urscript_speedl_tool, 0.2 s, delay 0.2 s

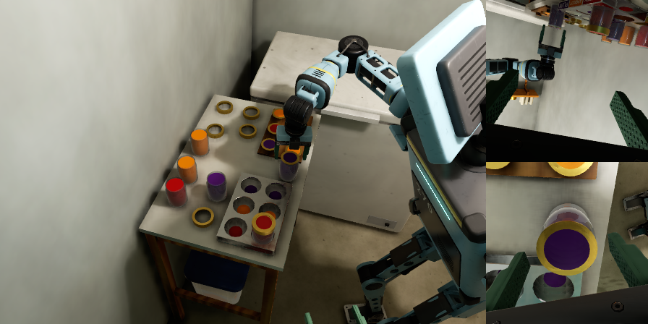R 170 949 886, -1 100 2, 100 1 -2, 86. L 206 857 310, -15 20 97, -99 0 -16, 100. Base. Camera 1054, 1 74 67, 100 -1 0

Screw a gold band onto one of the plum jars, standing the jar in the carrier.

speedl(in_tool([0.120, -0.078, -0.064, 0.01, -0.01, -0.40]), a=5) # right
rq_move(56) # right
speedl(in_tool([0.000, 0.000, 0.000, 0.00, 0.00, 0.00]), a=5) # left
rq_move(24) # left
set_base([0.000, 0.000, 0.00])
